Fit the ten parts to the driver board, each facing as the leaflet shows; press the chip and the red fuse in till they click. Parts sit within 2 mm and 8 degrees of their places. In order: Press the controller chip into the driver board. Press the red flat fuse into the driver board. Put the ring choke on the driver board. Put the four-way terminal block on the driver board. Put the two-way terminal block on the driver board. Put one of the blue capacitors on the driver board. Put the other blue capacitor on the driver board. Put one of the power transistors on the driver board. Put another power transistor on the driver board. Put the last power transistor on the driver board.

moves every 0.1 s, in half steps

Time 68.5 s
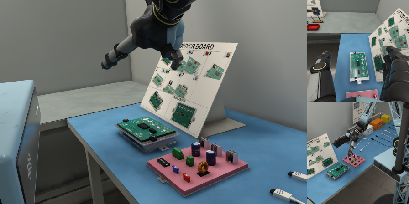C516 R493515421466554577592500540152t500408676i530590678m500590678r470590678e482375329

hold
Ri500503499r500503499
Ri500513494r500513494
Ri500520490r500520490
Ri500527483r500527483
Ri500521485r500521485
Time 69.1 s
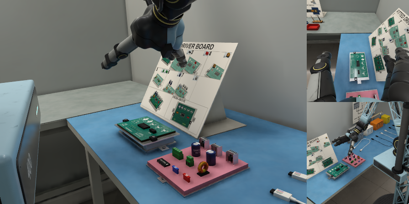C516 R493515421466554577592500540152t500407676i530615665m500590678r470615665e482375329

Ri500513490r500513490
Ri500507494r500507494
hold
hold
Rt500504500m500497500
R501500498498502501500t500507500m500493500
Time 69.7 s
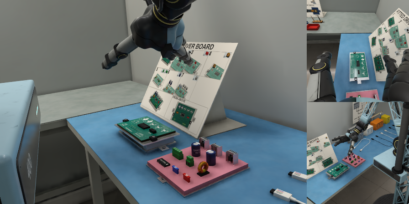C516 R493515421466554577592500540152t500410676i530625657m500588678r470625657e482375329

R504502495490506506500t500510500m500490500
R505504489480512511500t500510499m500490499
R507508481471518513500t500509499m500490499
R510514474463524514500t500508500m500490500
R513518468457526513500t500507500m500490500
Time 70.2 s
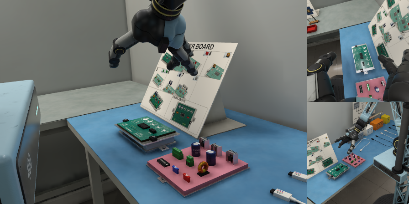C516 R495518416471568567596518524124t500424676i530625657m500571678r470625657e476372327

R516522465457526511500t500506500m500490500
R517524463459526507500t500507500m500489500
R517524463461528506500t500507500m500489500
R516522465462528504500t500508499m500489500
R516524467464528502500t500509499m500489500
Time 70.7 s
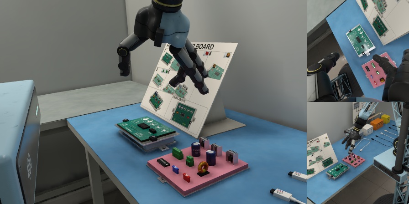C516 R500525407480586547596527491097t500434676i530625657m500554678r470625657e468370327

R516524467465528500500t500509500m500489500
R514524466465528500500t500509500m500489500
R514524466467528499500t500509500m500488500
R515524469468528497500t500509500m500488500
R515524469468530495500t500509500m500488500
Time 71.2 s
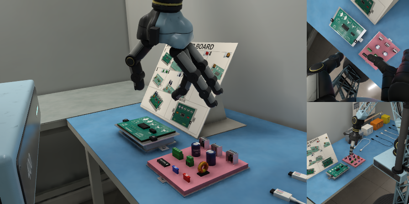C516 R504531398489596524589520459067t500447676i530625657m500537678r470625657e465370332

R513526468469530493500t500510500m500489500
R514528466469532493500t500511500m500489500
R515528469471536492500t500512500m500489500
R512528472475540493500t500512500m500495500
R508528477483540495500t500512500m500495500
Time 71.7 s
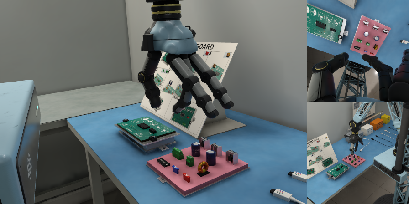C516 R508538390498600503571503430037t500462676i530625657m500523678r470625657e463372342

R507524483488540497500t500512500
R505518489495536496500t500512500m500497500
R501510496499530498500t500501500
R499506498500518500500t500505498i500497503m500489496r500497503
R499504498500508500500t500502500i500500501m500499500r500500501
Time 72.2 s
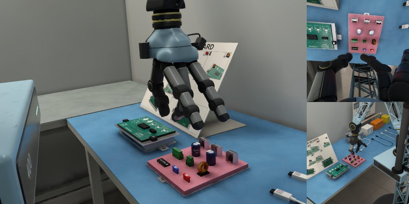C516 R509541388500600500551500414019t500473675i530624658m500515676r470624658e462374347

R500502500500504500500t500504500m500502501
R500500500t500503501
Rt500501500m500499500
Rt500507498i500498502m500489496r500498502
Rt500502500i500501499m500501500r500501499
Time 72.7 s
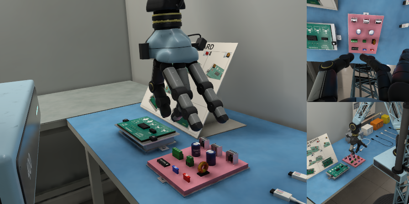C516 R509541388500600500550500413011t500478675i530623659m500513676r470623659e463374348

hold
hold
R498502499i500502498r500502498
R496506499
R492518500
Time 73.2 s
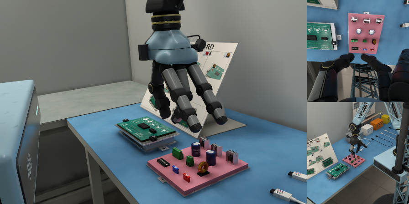C516 R508542388500600500550500413018t500478676i530623659m500519678r470623659e463374348

R488528499
R485540500
R484546499500502500500
R484548499
R485546500
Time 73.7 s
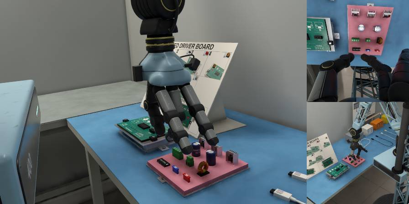C516 R504554388500600500549500413018t500478676i530623659m500519678r470623659e467378356

R490542499
R494536500500502500500
R496522499
R498510499
hold
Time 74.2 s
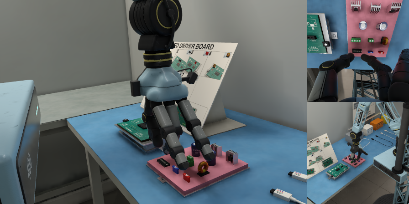C516 R503560387500600500548500412018t500478676i530623659m500519678r470623659e472382362

hold
hold
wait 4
R500502500
R500508500
R500512500500498500500
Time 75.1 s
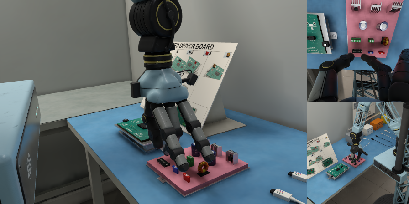C516 R503561388500600500548500412018t500478676i530623659m500519678r470623659e472383363

R502512501
R500510500
R500510500
R500512500
R500512500
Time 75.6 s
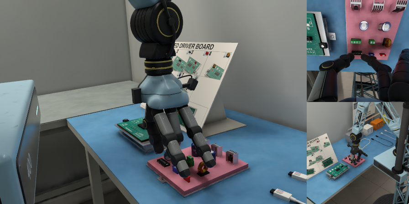C516 R503564388500600500549500413018t500478676i530623659m500519678r470623659e475385365

R498512499
R500510500
R500510500
R500512500
R500512500
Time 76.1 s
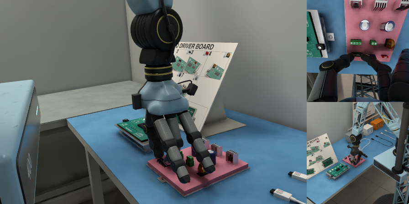C516 R503567388500600500549500413018t500478676i530623659m500519678r470623659e477387367

R500508500
R500500500
hold
hold
hold
Rt500501500
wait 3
Rt500500501i500502498r500502498
Rt500503500m500497500
Rt500505500m500495500
